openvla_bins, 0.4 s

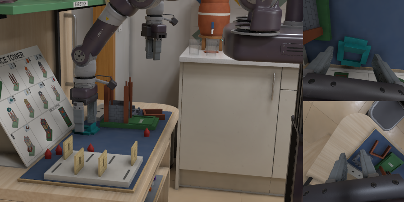R 6 -172 1728, -3 97 25, 63 21 -75, 32. L -211 72 1449, -2 97 24, -27 23 -94, 90. Base. Camera 467, 2 -97 -25

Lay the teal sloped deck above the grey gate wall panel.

128 128 128 128 128 128 87 128 136 131 128 128 128 245 128 128 128
